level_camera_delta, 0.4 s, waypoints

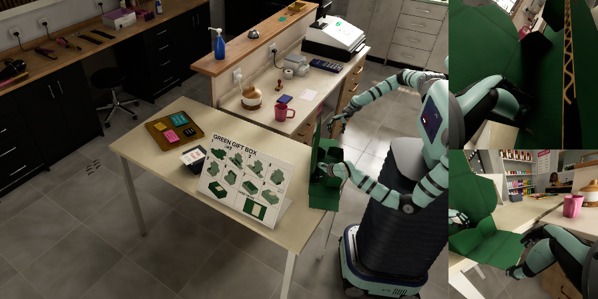R 602 1202 1536, -16 62 -77, -98 0 20, 54, tips 12 6 105, 18 72 105, 3 72 105. L 431 1236 1222, -29 95 12, 49 26 -83, 0, tips 11 -34 102, 16 -44 105, 4 -43 104. Base. Camera 2113, -1 65 76, 100 2 0

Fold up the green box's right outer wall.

R494502502500500500501t500500500i500500500m500500500 L499514502499500498500t505480491i501516492m500505497 B500500500
